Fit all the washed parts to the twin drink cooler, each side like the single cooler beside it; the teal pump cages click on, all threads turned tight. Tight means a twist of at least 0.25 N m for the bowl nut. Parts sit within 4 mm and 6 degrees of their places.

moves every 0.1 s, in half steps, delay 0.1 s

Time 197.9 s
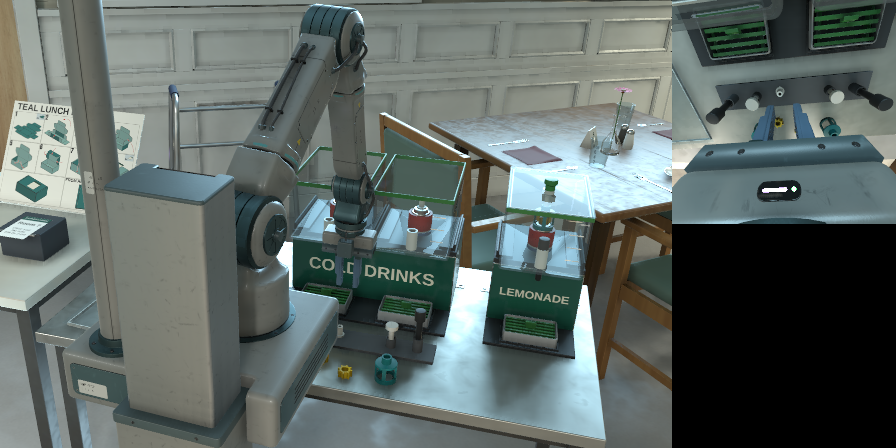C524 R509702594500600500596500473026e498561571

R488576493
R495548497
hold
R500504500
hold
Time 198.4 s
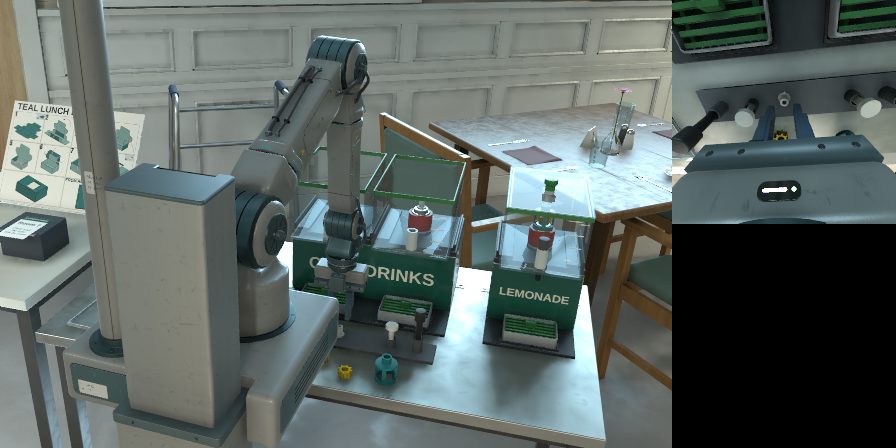C524 R507716592500600500596500473026e499570577

hold
hold
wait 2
R500520500
R500538500
R502548499
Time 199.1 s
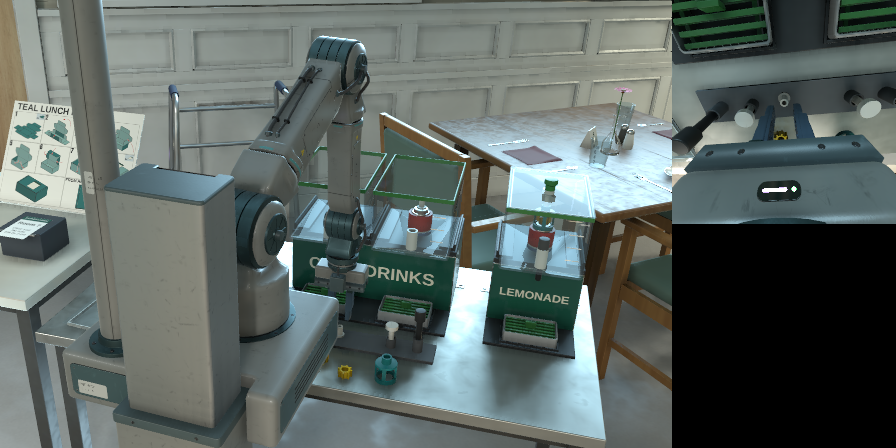C524 R507718592500600500596500473026e500574578

R502540501
R501524498
hold
R500500500
R500500500500500500474
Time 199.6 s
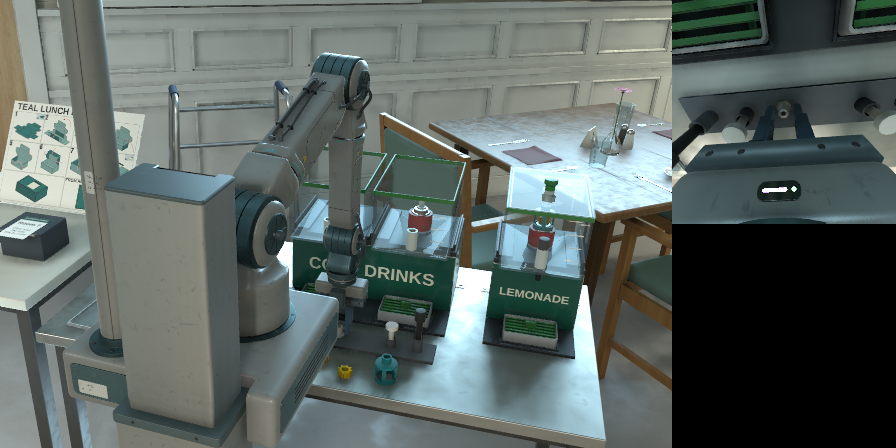C524 R507725592500600500596500473026e501579581

hold
hold
hold
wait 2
R500476500
R500448500
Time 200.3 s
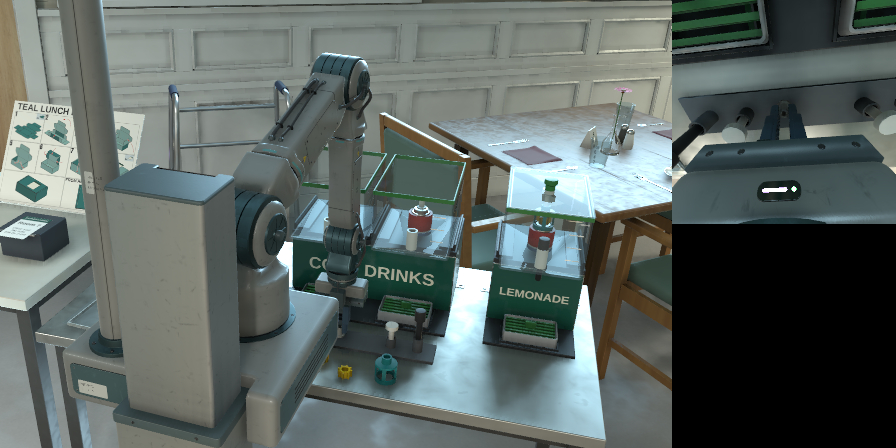C524 R507725592500600500596500473012e501577580

R499418504
R498402506
R496390514
R495386519
R493386525
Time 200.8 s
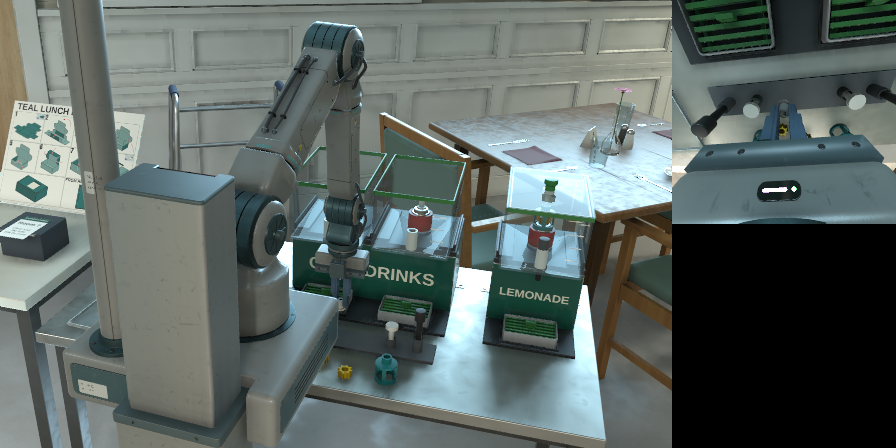C524 R507702594500600500596500473012e495556568

R492388529
R492388529
R494388529
R494388531
R493390533
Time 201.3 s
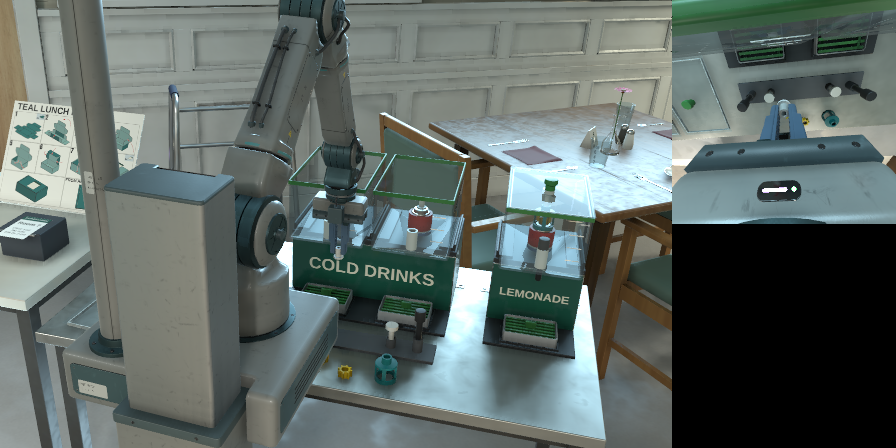C524 R505673601500600500596500472012e486540553

R493390535
R493392540
R495398550
R497410564
R502438579
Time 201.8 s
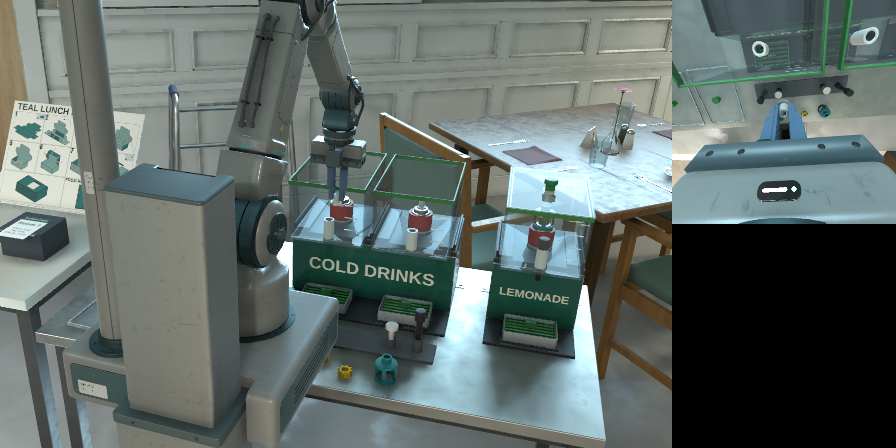C524 R503646612500600500596500472012e480534545

R508470593
R511504605
R514526611
R514540609
R515544607
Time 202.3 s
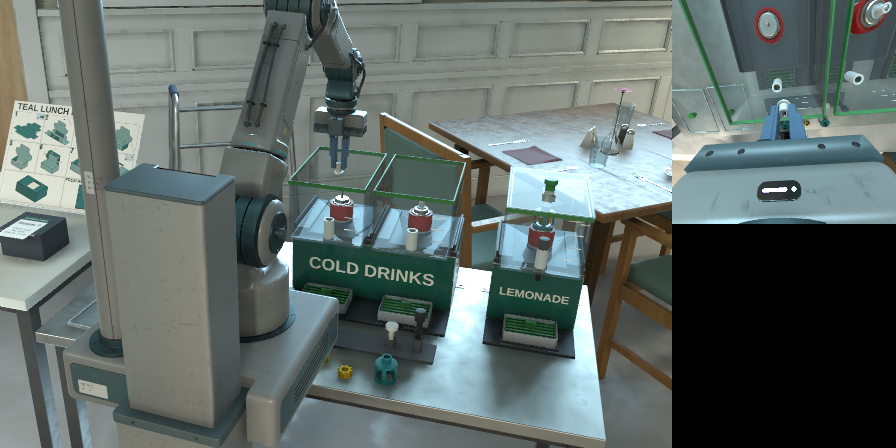C524 R505642637500600499596500472012e484547563

R515546606
R513548599
R511548575
R508544548
R504526522
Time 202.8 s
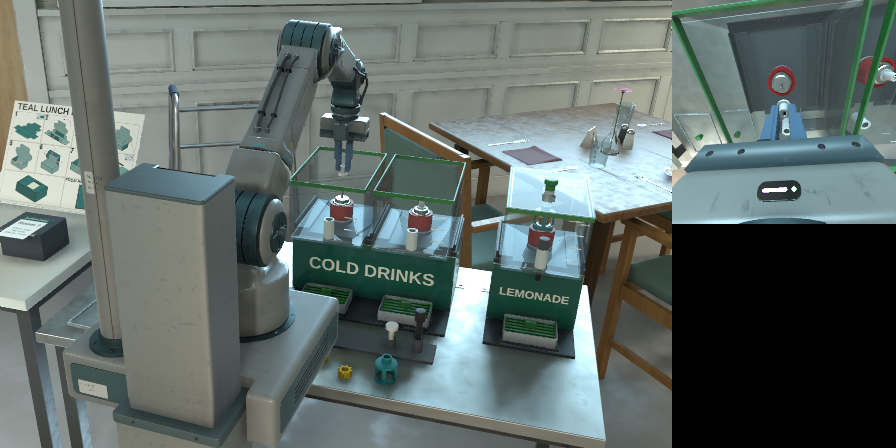C524 R508654660500600499596500473012e487568580

hold
hold
hold
hold
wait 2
R498516499
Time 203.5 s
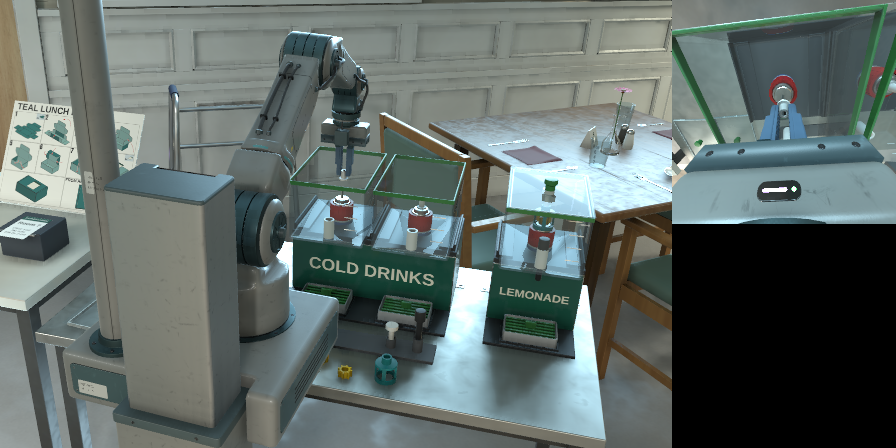C524 R509656662500600500596500473012e487569581

R496530499
R496536499
R500528500
R501526498
R501528498
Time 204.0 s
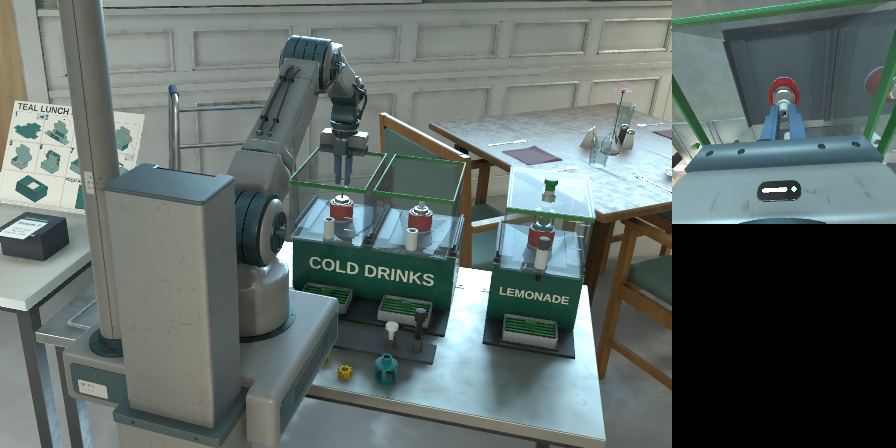C524 R508664662500600500596500473012e487572582

R500530500
R500526500
R500516500
hold
R500502500
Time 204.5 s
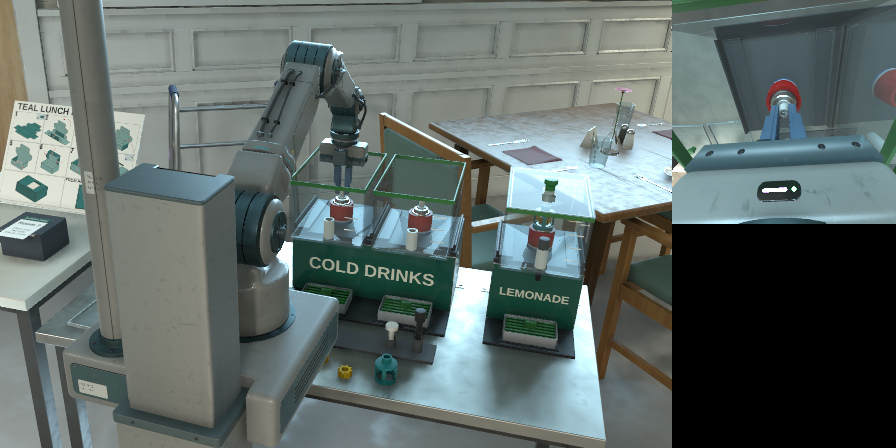C524 R508669662500600500596500473012e487574583

hold
R500502500498500499514
hold
hold
hold
R500494500
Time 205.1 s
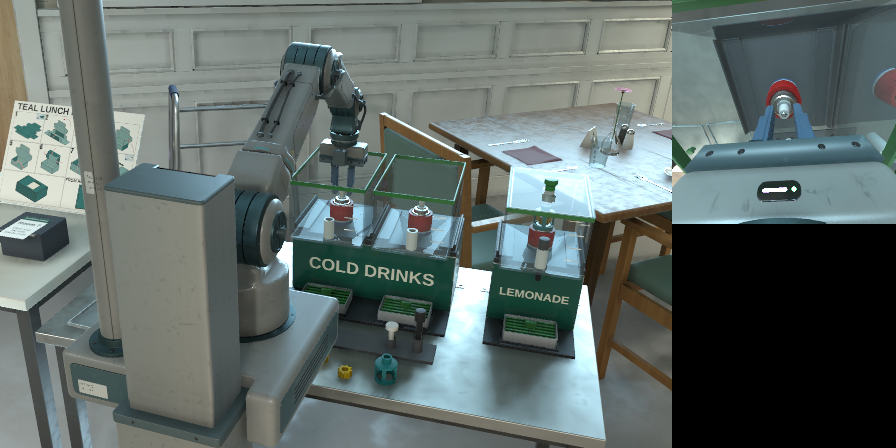C524 R508669661501600499596499473026e487575584

R500478500
R499456496
R496438476502504501500
R494434453500508500500
R489434427500510500500
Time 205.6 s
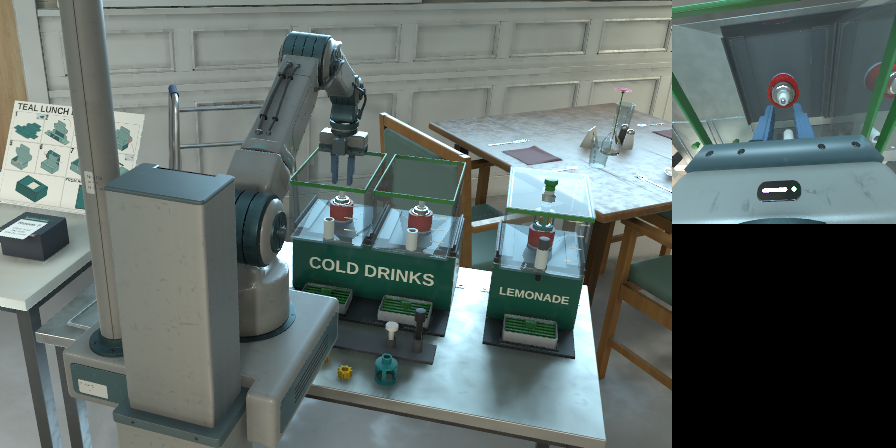C524 R507657655501600500595499469026e486565578

R485440411499512502500
R483444400499514502500
R484450396498514499519
R483458394498516499500
R483468394498518499500
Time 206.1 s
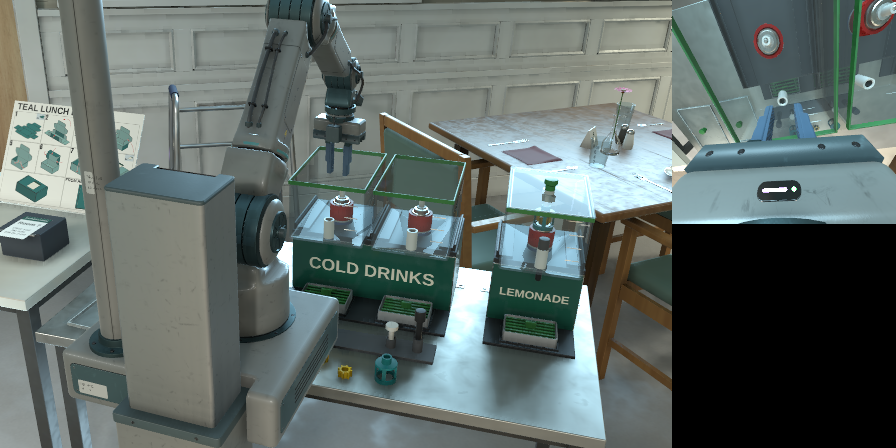C524 R503645633500600500591500459045e481543559

R483492392500520500500
R485518394500522500500
R487548403498522501500
R492570415498520501500
R493586428498518499500
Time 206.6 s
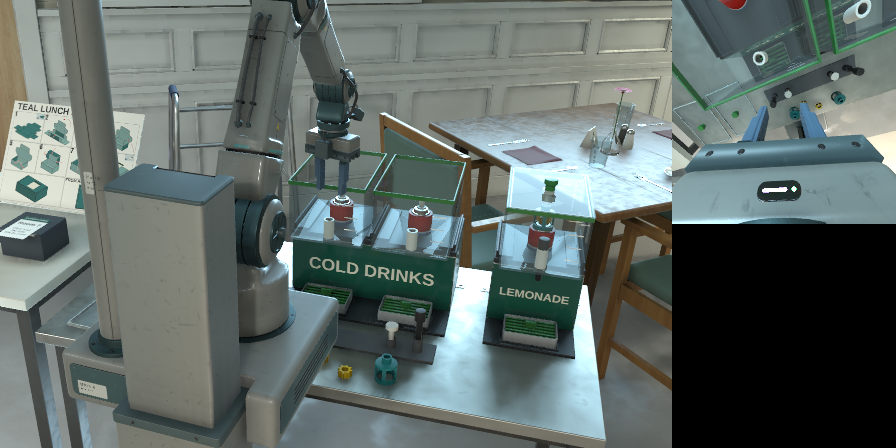C524 R500651607500600500582500443045e477534545

R493594434500518500500
R494596438500518500500
R496598439500518500500
R497598441500516500500
R495598441500516500500
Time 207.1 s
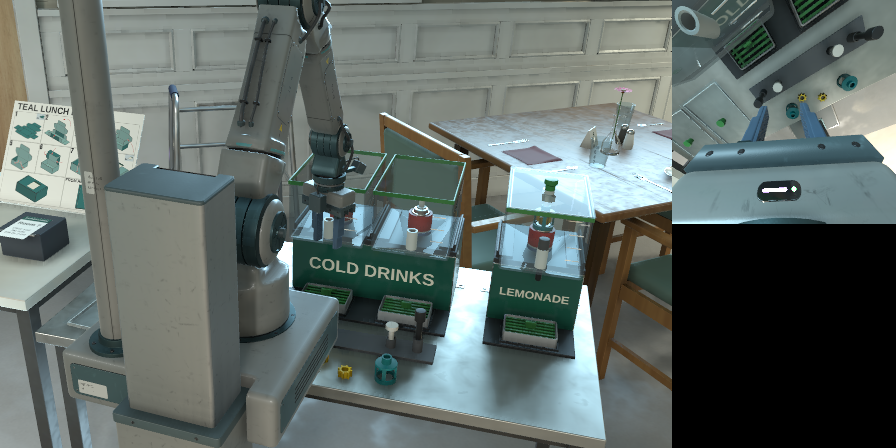C524 R498676591500600500572500431045e481539553

R495598443500514500500
R495598443500514500500
R494598445500514500500
R496598445500514500500
R496600451500512500500
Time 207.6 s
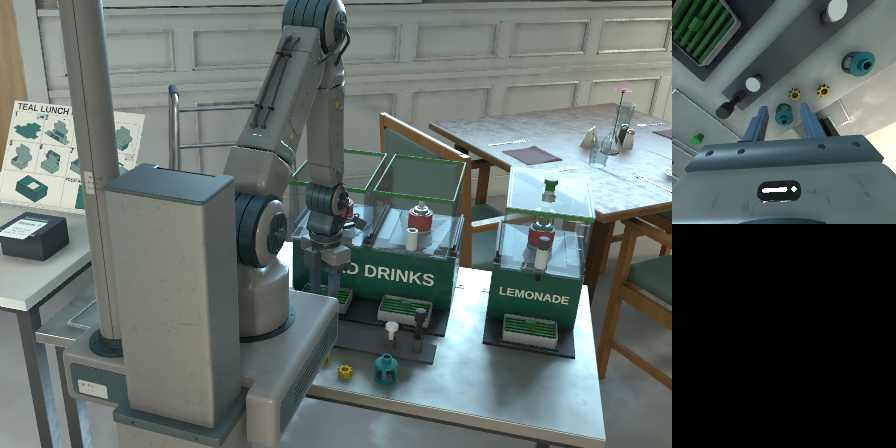C524 R497701577500600500563500422045e492555568

R496600460500510500500
R497584474
R497562487
R501532498
R500512500
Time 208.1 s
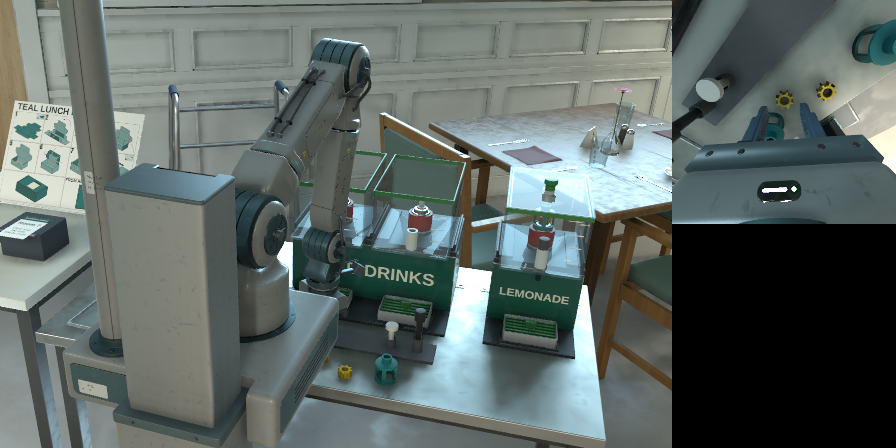C524 R496720571500600500560499420045e501573577

hold
hold
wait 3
R501518498
R502538499
R502546499
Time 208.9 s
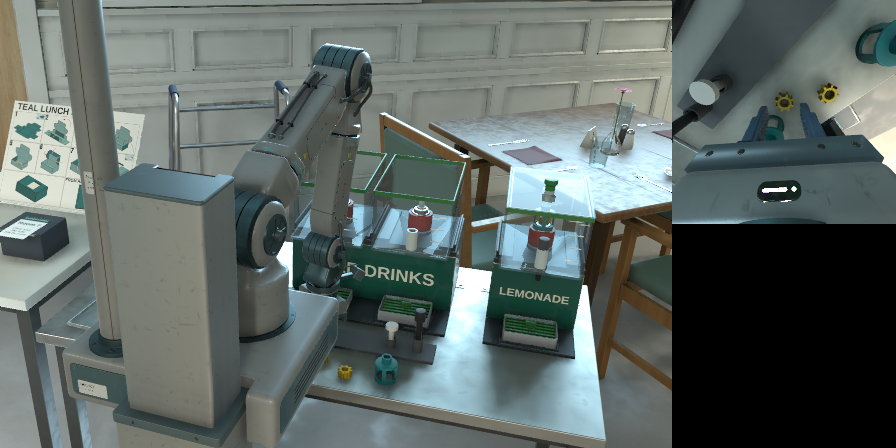C524 R497723571500600500560499420045e503577579

R500540500
R498524499
hold
hold
R500500500500500500460
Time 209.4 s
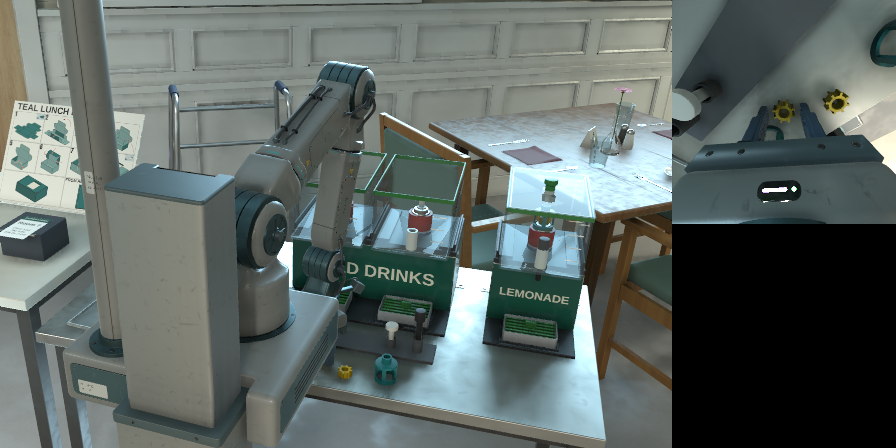C524 R497729571500600500560500420045e504583581

R500500500500500500460
R500500500500500500470
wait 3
R500474500
R501446502
R505416512500498500500
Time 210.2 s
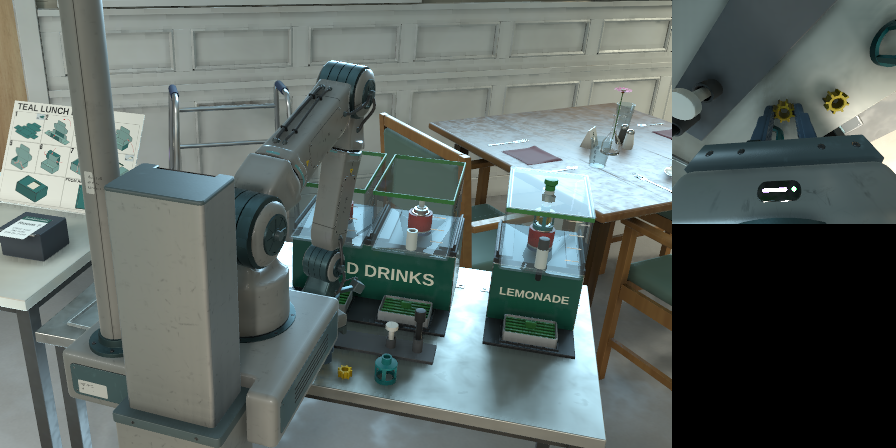C524 R497726571500600500560500420029e503577579

R508398523500496500500
R510390538500496500500
R513390545500496500500
R513394553500496500500
R510394556500494500500
